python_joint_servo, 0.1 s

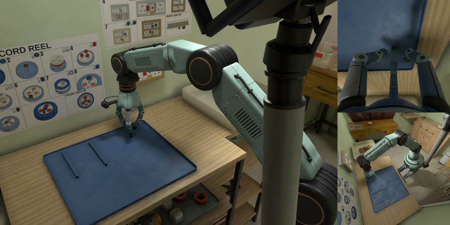R joints -11 38 61 -2 71 45, 597 117 60, -1 0 -100, 84 -55 -1, 29, tips 0 -25 147, 18 11 147, -19 11 147. Torso joints 149. Base. Camera -199 530 663, 68 -51 -53, -59 -81 1
arm.servo_j([-0.194, 0.661, 1.056, -0.038, 1.234, 0.784])
arm.gripper.move(0.029)
arm.move_thumb(0.000, -0.025, 0.147)
arm.move_index(0.018, 0.011, 0.147)
arm.move_middle(-0.019, 0.011, 0.147)
torso.move(0.149)
base.move(0.000, 0.000, 0.000)

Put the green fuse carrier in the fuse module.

arm.servo_j([-0.193, 0.666, 1.063, -0.038, 1.223, 0.784])
arm.gripper.move(0.024)
arm.move_thumb(0.000, -0.021, 0.145)
arm.move_index(0.014, 0.009, 0.145)
arm.move_middle(-0.015, 0.009, 0.145)
